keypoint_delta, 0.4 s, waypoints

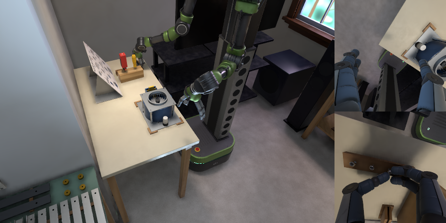R -231 1052 1585, 4 100 -4, 69 -5 -72, 1, tips 0 -10 129, 12 10 131, -12 7 130. L 129 828 830, 0 100 0, -81 -1 58, 126, tips 0 75 146, 12 -74 146, -12 -74 147. Base. Camera 1867, 0 71 70, 100 -1 0

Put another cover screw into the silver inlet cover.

R510348453502500498498500506t500501500i500498499m500500500 L500500500504500497496500502t500500500i500500500m500500500
